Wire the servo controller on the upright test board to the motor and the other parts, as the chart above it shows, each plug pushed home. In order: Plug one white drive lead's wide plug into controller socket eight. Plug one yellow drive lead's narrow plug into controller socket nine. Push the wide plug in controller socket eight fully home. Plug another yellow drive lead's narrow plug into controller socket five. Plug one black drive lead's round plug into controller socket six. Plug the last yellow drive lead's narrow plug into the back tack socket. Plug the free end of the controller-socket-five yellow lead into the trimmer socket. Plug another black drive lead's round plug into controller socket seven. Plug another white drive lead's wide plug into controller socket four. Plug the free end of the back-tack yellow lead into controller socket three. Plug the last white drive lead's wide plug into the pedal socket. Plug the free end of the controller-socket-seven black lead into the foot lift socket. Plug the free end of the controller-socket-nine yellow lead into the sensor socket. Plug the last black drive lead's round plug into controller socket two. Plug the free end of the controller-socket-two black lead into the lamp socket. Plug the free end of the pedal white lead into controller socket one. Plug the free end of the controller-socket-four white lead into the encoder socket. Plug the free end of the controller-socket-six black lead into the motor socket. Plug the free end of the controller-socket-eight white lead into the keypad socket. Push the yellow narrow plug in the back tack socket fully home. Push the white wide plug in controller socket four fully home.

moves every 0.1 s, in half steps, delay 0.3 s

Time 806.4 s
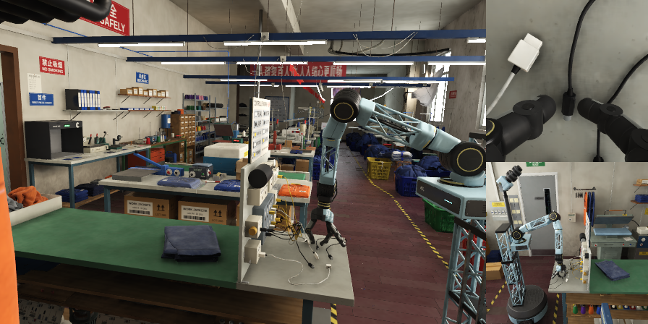C508 R602666672490599497599509489022t500476675i530625657m500521678r470623659e608495619

R500510500
R500510500
R500510500
R502506499
R502506499
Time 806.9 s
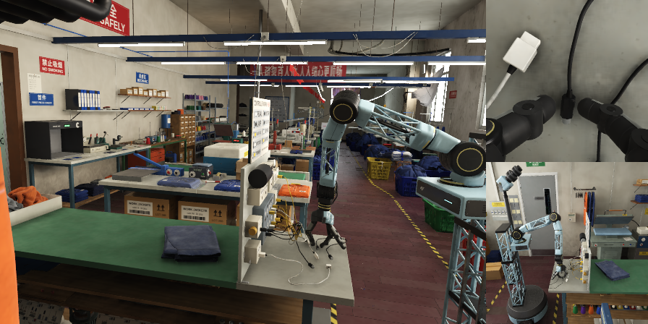C508 R602668671489599497599510490022t500476675i530625657m500521678r470623659e608496620

R501506502
hold
R500500500
hold
hold
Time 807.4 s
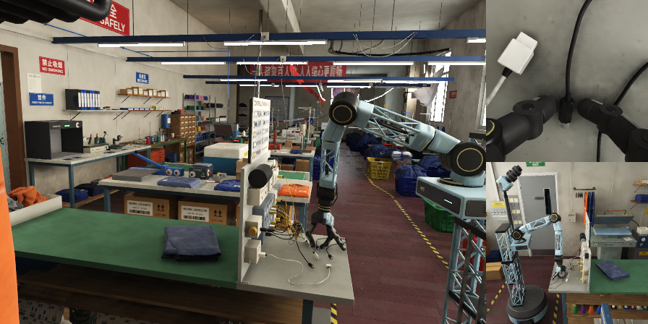C508 R602670671490599497599510490021t500476675i530625657m500521678r470623659e607498620

Rm500501501
Rm500502501
hold
R500502500
R500508500
R500510500t500502500m500498500r500502498
Rt500504501m500497501
Rt500504500
R496508500498500501500t500505500m500498501
Rt500505500m500498501
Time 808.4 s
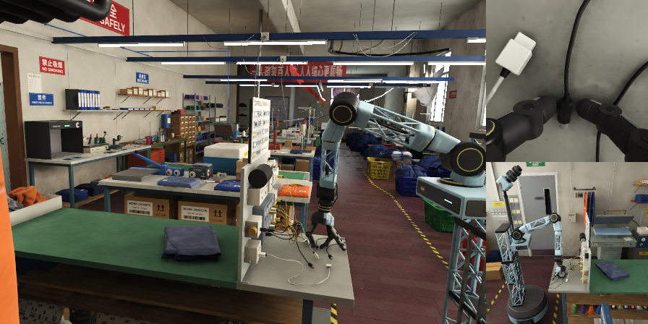C508 R602670671490599497599510490017t500478676i530625657m500518677r470622659e607498620

Rt500502500
Rt500503499i500499501m500497500r500502498
Rt500507497i500493506m500490497r500498501
Rt500511495m500484494r500494505
Ri500492506r500493506
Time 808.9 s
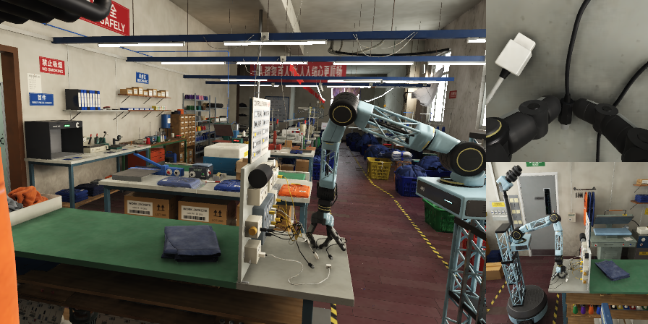C508 R602670671490599497599510490011t500481676i530625657m500516677r470622659e607498621

Rt500511495i500492506r500494504
Rt500511496i500492506r500495503
R498502501t500507497i500492505m500490497r500496503
R498492501t500503499i500492505m500495499r500496503
R498480501i500495503r500499500
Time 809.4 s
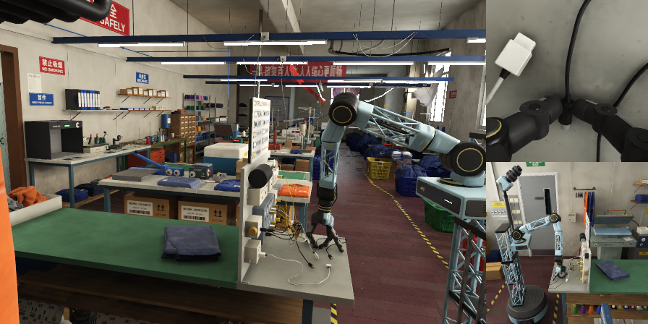C508 R602670671490599497599510490008t500483675i530613666m500515676r470611668e607499621

R500470500i500501500r500506496
R502464499t500504499m500492498r500505496
R500458500t500505498i500501499m500491497r500502499
R498462501t500506498m500490496r500501499
R499480498t500508498i500498501m500489496
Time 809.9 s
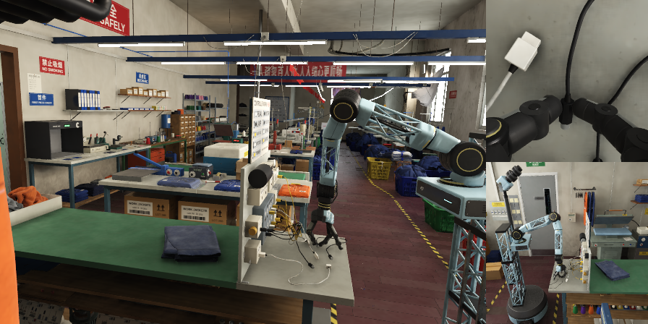C508 R602666671490599497599510490010t500483675i530608669m500516677r470613667e608495620

Rt500508497i500497502m500488495r500503498
R500500500t500509497i500495503m500487495r500502499
Rt500510496i500495503m500485494r500501499
R502500499500494500500i500495503m500484493r500499501
R501500497500482500500t500511496i500495502m500483493r500497502e497506497
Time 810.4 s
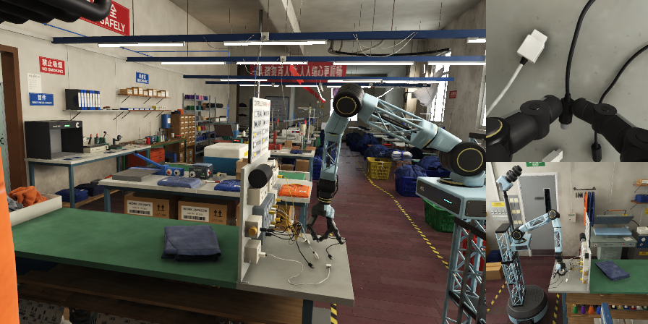C508 R602660671490599497599510490009t500483676i530605671m500515677r470612667e611489618

R501500497500464500500i500495502m500482492r500495503
R500498496499440498500i500495502
R503498497499426498500r500496502
R502498495499420498500r500495503
R501498493501418497500i500498501r500494503e500500500
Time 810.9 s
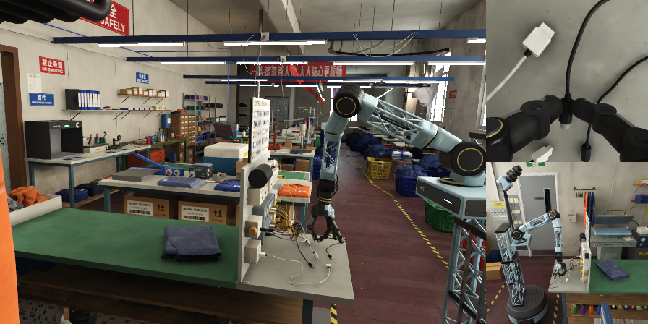C508 R602660671491599494598510517008t500483676i530598675m500515677r470607670e611490618

R501498493501418497500
R501498493499418498500r500496502e499502498
R501498493499418498500r500496502
R503498492502418499500
R502498490502418499500
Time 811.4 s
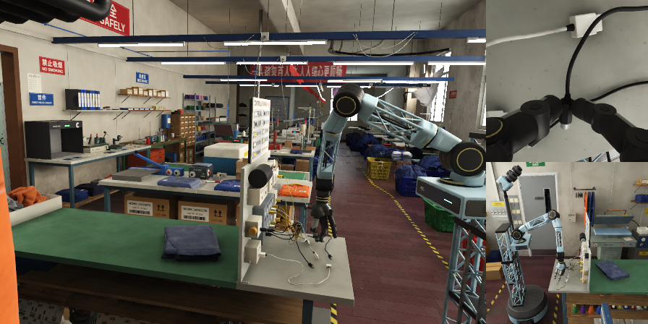C508 R603659669500599490559508580008t500483676i530595676m500514677r470600674e611489619

R502498490501418497500
R500498491501418497500r500498500e504490494
R500498491502418499500e505488498
R502498490502418499500e508484503
R504498489502418499500e512482508
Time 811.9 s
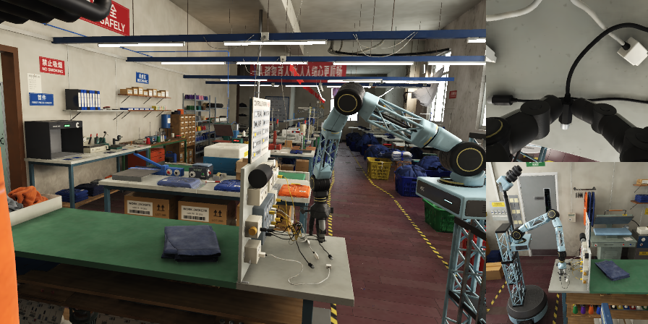C508 R603659667507600494486507599008t500483676i530595676m500514677r470596676e612487619

R504498489502418499500e513482510
R502496490503418501500e515480513
R502496490503418501500e517480519
R505498491502418499500e519482524
R505498491500418500500t500512495m500483493r500499501e520482526
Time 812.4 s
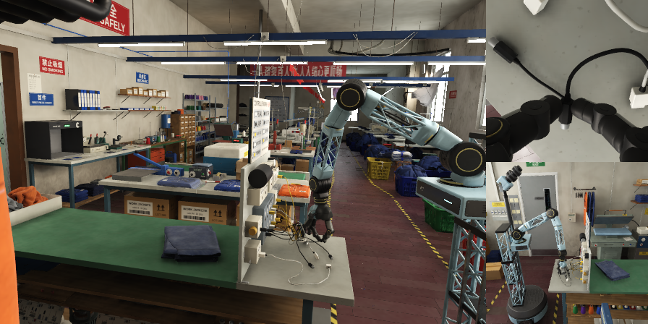C508 R604658664509600502421506561008t500483676i530595676m500514677r470595676e616482622

R506498489501418502500e519482529
R506498489501418502500e521484532
R505498491501418502500e522486536
R506498493501418502500e525488537
R508498492501418502500e525490537
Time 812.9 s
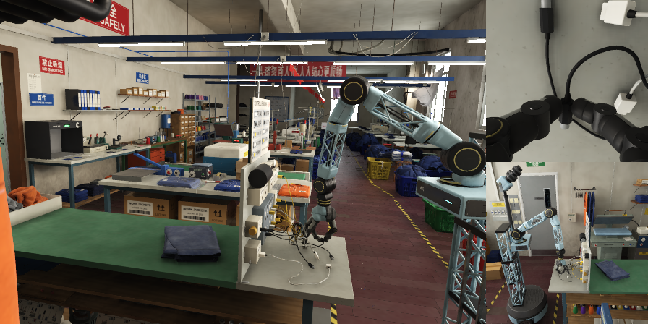C508 R605658662504600508400505495008t500483676i530595676m500515677r470595676e620478628

R505498491499418503500e523490538
R505498491498418501500e524492540
R506498493498410501500
R507498495499412503500
R506498493499418503500
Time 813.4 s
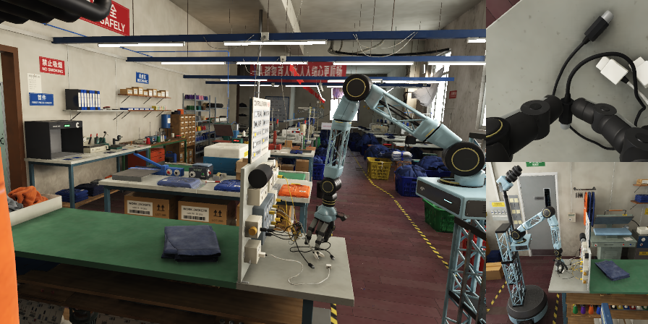C508 R606657660496600508429503429008t500483676i530595676m500515677r470594677e625475636

R505498491498418501500
R506498493498418501500
R505498496498418501500
R504498494498418501500
R504498494498418501500
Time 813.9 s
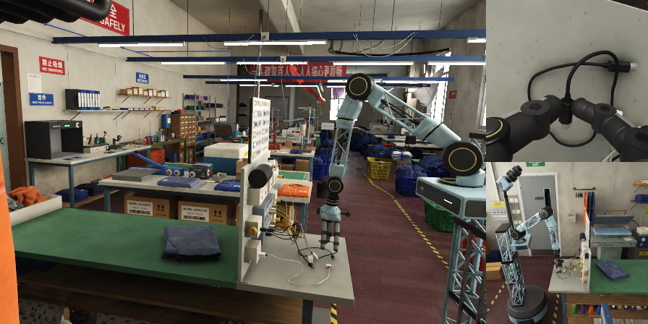C508 R607657658491600502504502400008t500483676i530595676m500515677r470594677e632474648

R504498494497418499500
R504498494497420499500
R503498492497424499500
R501498482498436501500
R499500463498464501500
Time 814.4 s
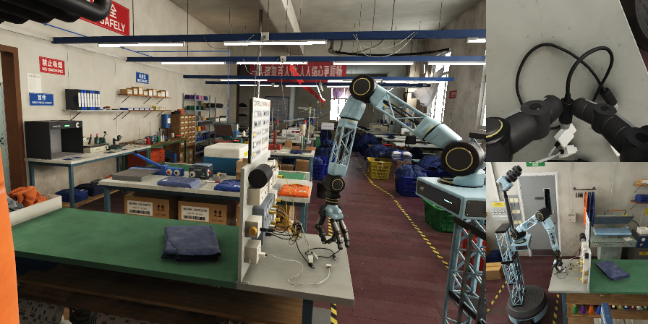C508 R609656656493600494573501432008t500483676i530595676m500515677r470594677e641475661

R498500442497492499500
R497500427498514501500e453486438
R498500425500526500500e442482416
R497500427500530500500e440484408
R494500431500528500500
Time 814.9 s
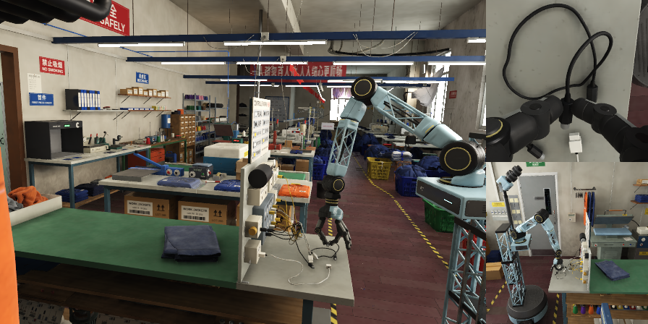C508 R608656644496599490592500460008t500483676i530595676m500515677r470594677e642476663

R490502432499522498500
R483504436498520496500
R476506441497518497500
R471506445495516498500
R476504456496512500500
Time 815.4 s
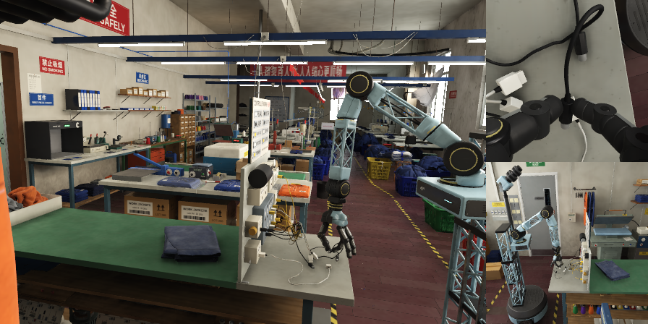C508 R606656626495599491580499440008t500483676i530595676m500515677r470594677e628473640

R485502470497508499500
R493502484
R498500495500502500500
hold
hold
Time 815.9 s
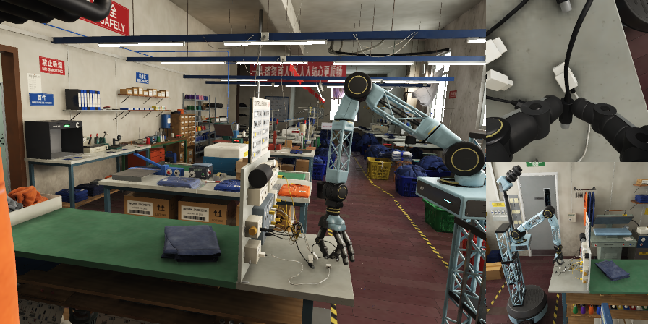C508 R601658616495599489573496432008t500483676i530595676m500515677r470594677e625475635

hold
hold
R502510504496502502500t500514494m500479491r500501499
R505522507493504503500t500521490i500501500m500470484r500502499
R506530508492506501500m500469484r500501499
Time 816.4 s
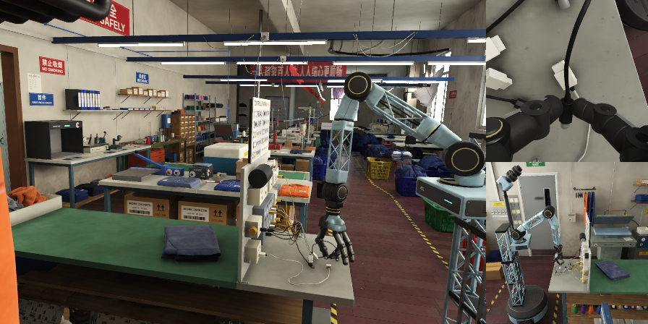C508 R601657616495599489573496432008t500483676i530595676m500515677r470594677e624475634

R505530507492506501500t500522490i500499500
R503526503r500499500
R503520501t500521490
R499512498
R500508500t500516493m500476489
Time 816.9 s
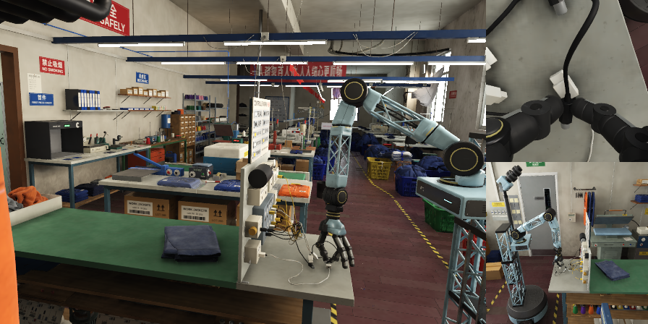C508 R602664617493598483570493429007t500484675i530594676m500514677r470595676e623482642

R501506502t500506498m500491497
R501506502t500499500m500500501
R502508499m500500499
R502512499500498500500t500499500m500500499
R500510500500486500500t500499500m500500499
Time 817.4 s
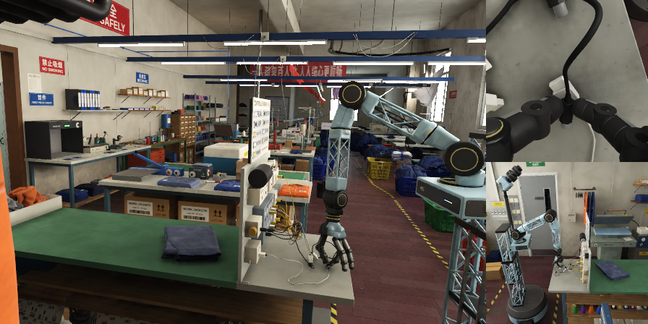C508 R602666617492598483570493429009t500484675i530594676m500516678r470594676e622484641

R498508501500476500500i500502499r500502499
R499506503500482500500
hold
Rt500499500m500498500
Rt500502499i500529482m500496499r500529482
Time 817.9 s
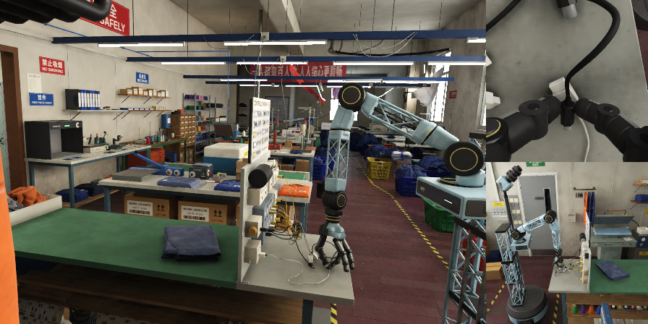C508 R602668617494598482578493438013t500482675i530595675m500518677r470595675e623486645

Rt500511496i500523486m500483494r500523486
Rt500518492i500509495m500472487r500509495
Rt500521491i500496503m500468484r500492505
Ri500496503
Ri500499501m500468484r500492505
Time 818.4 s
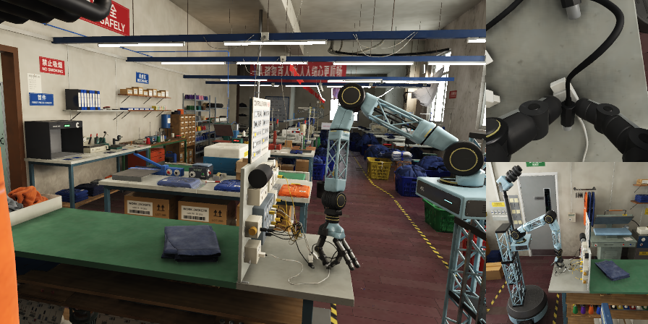C508 R602668617495598482578493438011t500483675i530618663m500517677r470617663e623486645

Ri500499501r500492505
R500498500i500499501r500492505
R500490500r500492505
R500478500r500493504
R500468500
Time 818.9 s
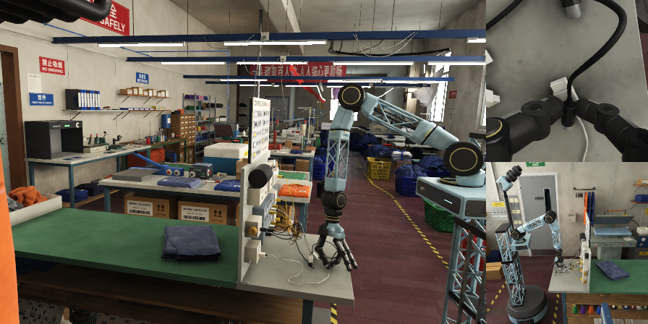C508 R602668617494598482578493438009t500485674i530610669m500517677r470605671e623486645

R500478500
hold
R499500498
hold
hold
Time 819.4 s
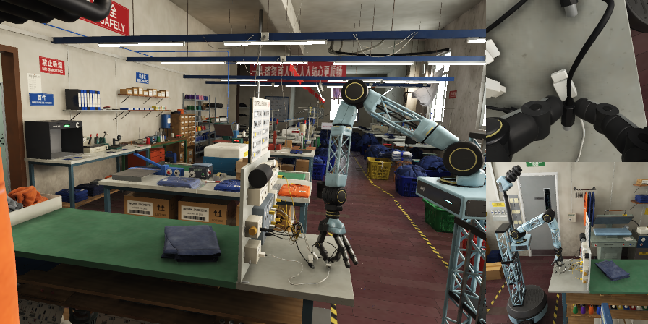C508 R602663617494598483578493438009t500485674i530608670m500517677r470597676e626482647

hold
R501490502503504501500
R501476502503512503500
R501458502507520506500
R502446504511528506500
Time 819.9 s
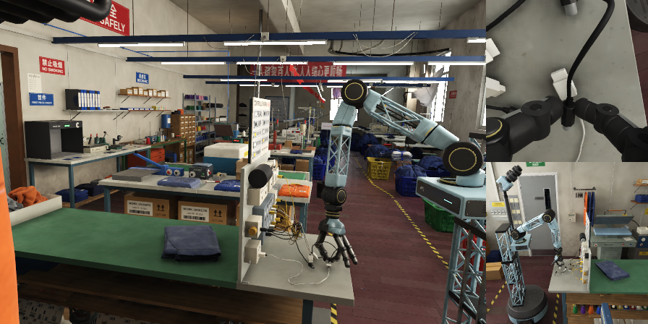C508 R602662617494598483577494437009t500485674i530608670m500517677r470597676e626481646

R498434505513534505500
R494428507513538505500
R483426516509540505500
R468424521505542502500
R456424524503544501500
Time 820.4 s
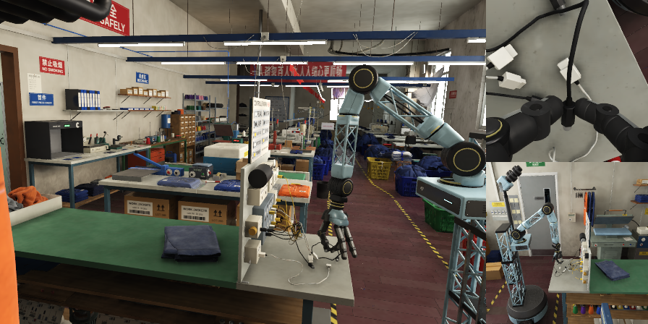C508 R602647619486599494558504418009t500485674i530608670m500517677r470597676e628464620

R447422528501546502500
R440426528499546503500e548460516
R437430530497542503500e541470513
R429446531495534504500e522486516
R420464533495526504500e505504522
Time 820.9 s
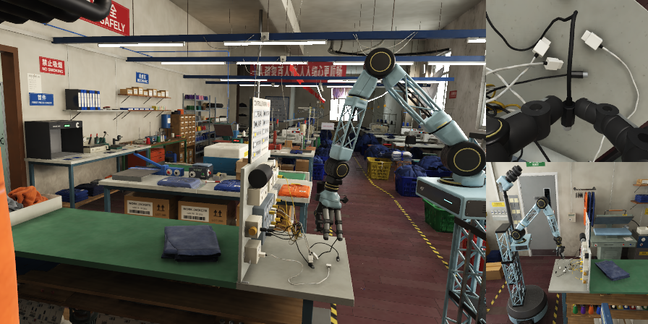C508 R589627625483598503519507402009t500485674i530609670m500517677r470597676e642450620

R412482534494520507500
R408492534495514509500
R408494534497510508500
R411494530497510508500
R424500525
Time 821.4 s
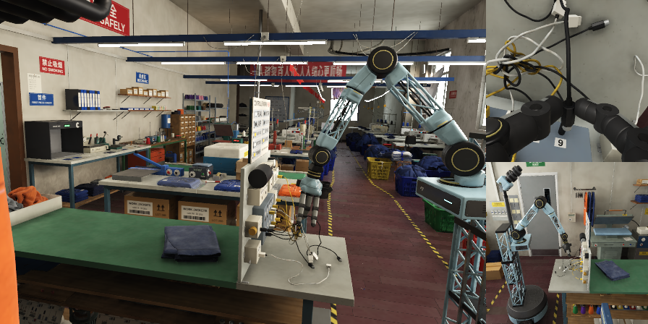C508 R570618633480598503497503400009t500485674i530609670m500517677r470597676e644450625

R438508518500504504500
R455518511
R469528505
R483526505
R491518504
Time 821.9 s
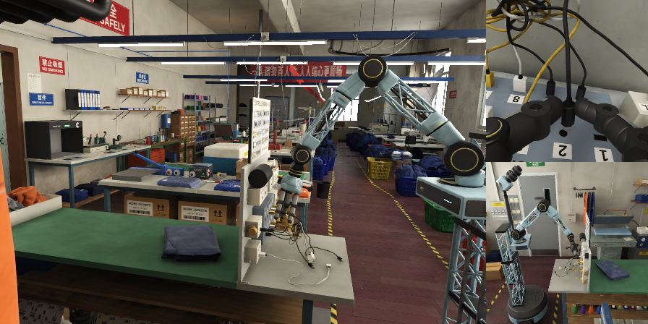C508 R549619640476597503490500401009t500485674i530609670m500517677r470597676e636460632

R496506502
hold
hold
Rt500518492i500499500m500468483
R500500500
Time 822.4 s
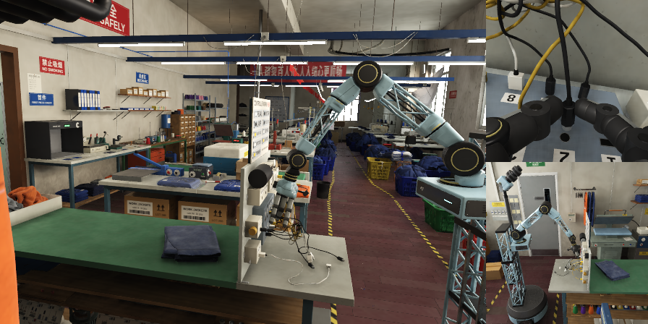C508 R546623641475597503490501401009t500485674i530609670m500517677r470597676e633464632

Ri500498501
Ri500494503
R496500502499500498500
R492498501i500494503
R490498502498500496500i500495503
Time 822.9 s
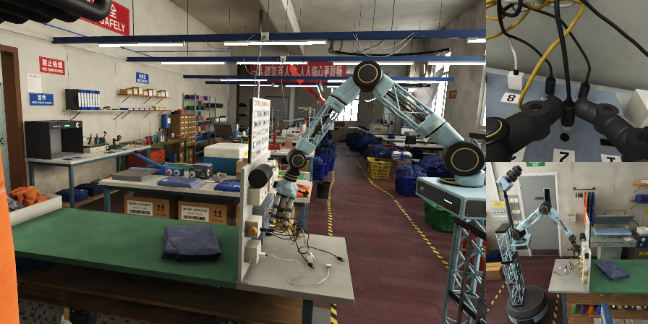C508 R546623641475597503490501401009t500485674i530607671m500517677r470597676e633464632

R489498500498500496500i500495502
R490498502498500496500
R489498500498500496500
R492498501i500498501
R490498502
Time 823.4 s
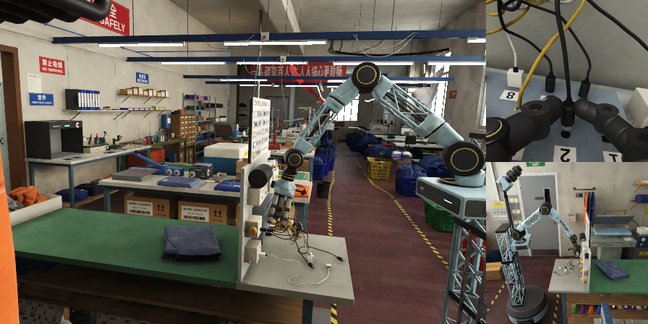C508 R544623641478597502490500401009t500484674i530597675m500517677r470597676e632465633

R492500501
R494500501
R494500501
R494500501
R492500501
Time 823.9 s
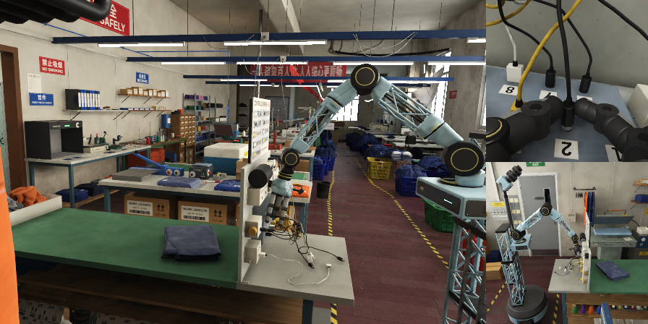C508 R541623642479598502490500401009t500484674i530595676m500517677r470597676e631467634

R492500501
R490500502
R488498503
R500500500500500500500
hold
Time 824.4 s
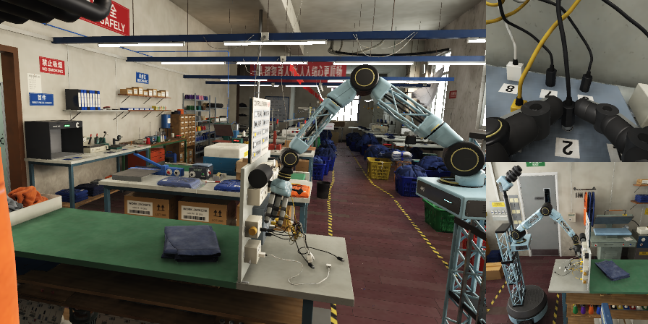C508 R541623642480598502490500401009t500485674i530594677m500517677r470597676e630468635

hold
hold
hold
hold
R497500499
R497500497
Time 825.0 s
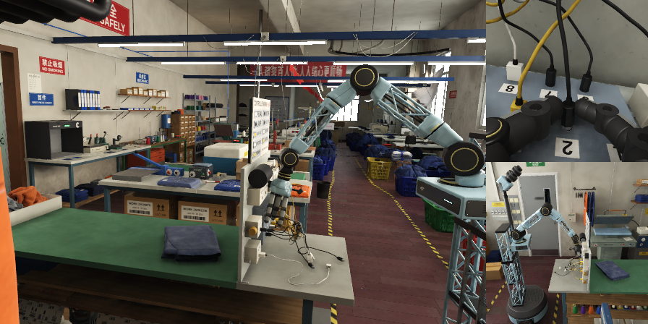C508 R541623642480598502490500401009t500484674i530594677m500517677r470597676e630467635

R494500496
R491500495
R489500496
R488500497
R486500497
hold
R498500496
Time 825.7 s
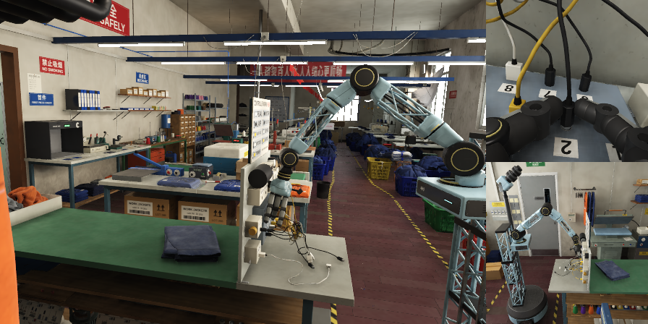C508 R540623641480598502490500401009t500484675i530594677m500516677r470597676e630468634

hold
hold
hold
hold
R497500497
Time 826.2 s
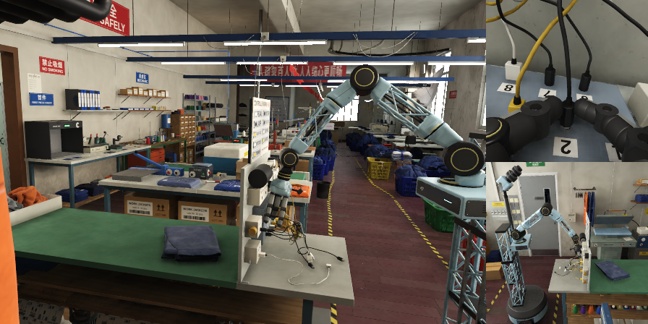C508 R540623641480598502490500401009t500484675i530594677m500516677r470597676e630467634

R496500495500496500500
R496500495500494500500
R494500496500492500500
R492500497500492500500
R492500497498494501500
R490500498498494501500
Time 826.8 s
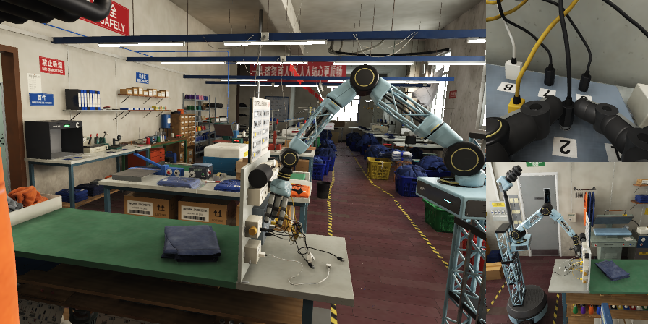C508 R540623641480598501492500400009t500484675i530594677m500516677r470597676e630468635

hold
R488500497
hold
hold
R489500494501498502500
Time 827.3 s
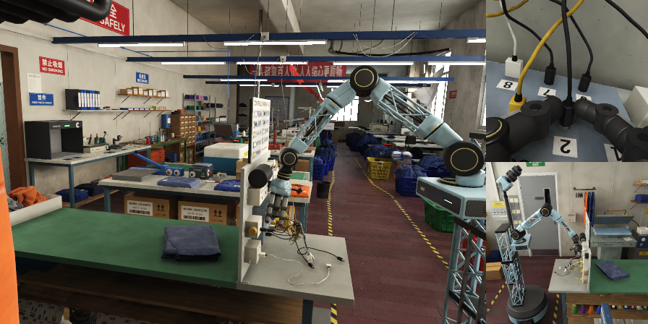C508 R540623642480598500496499400009t500484675i530594677m500516677r470597676e631469637

Rt500517493m500471485
R488500492t500516493m500472486
R488500492t500515494m500474487
R488500492t500515494m500475488
R488500492t500514494m500476488
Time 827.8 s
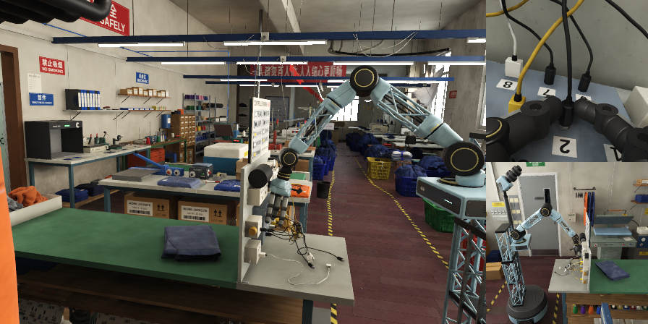C508 R540623642480598500496500400009t500484675i530594677m500516677r470597676e631468637

hold
Rm500477489
hold
hold
R489500494m500478490
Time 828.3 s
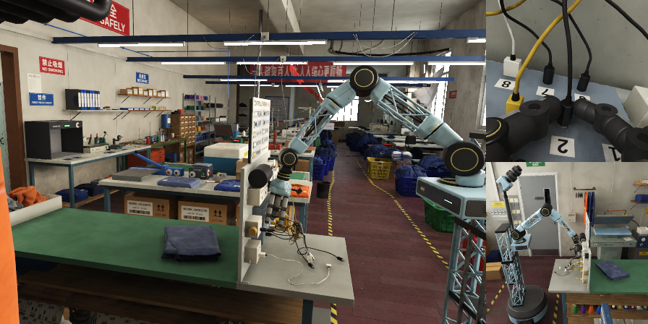C508 R540623641480598501496500400010t500483675i530594677m500515677r470597676e630468636

R488500492
R487500490
hold
hold
R487500495m500480491
R486500497
